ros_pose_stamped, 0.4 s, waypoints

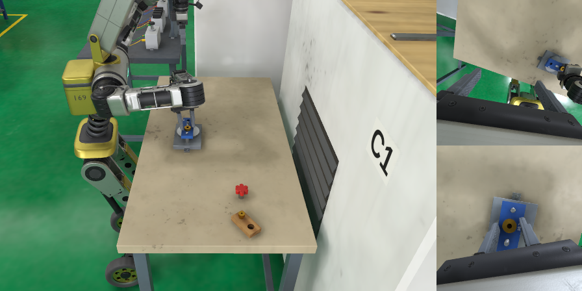R 337 -66 934, 9 -33 -94, -97 -25 0, 42. L 350 250 1206, 0 0 -100, 0 -100 0, 110. Base. Camera 244 -1372 1820, 14 78 -60, 99 -16 2
right_pose: {position: {x: 0.3373, y: -0.0661, z: 0.9337}, orientation: {x: 0.780, y: -0.602, z: 0.138, w: 0.104}}
right_gripper: {position: 0.0417}
left_pose: {position: {x: 0.3496, y: 0.2505, z: 1.2061}, orientation: {x: 1.000, y: 0.001, z: 0.000, w: 0.000}}
left_gripper: {position: 0.1100}
base: {forward: 0.0000, left: 0.0000, turn_left: 0.000}

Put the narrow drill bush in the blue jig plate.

right_pose: {position: {x: 0.3443, y: -0.0911, z: 0.9566}, orientation: {x: 0.780, y: -0.601, z: 0.139, w: 0.107}}
left_pose: {position: {x: 0.3495, y: 0.2505, z: 1.2061}, orientation: {x: 1.000, y: 0.000, z: 0.000, w: 0.000}}
base: {forward: -0.0007, left: 0.0000, turn_left: 0.000}
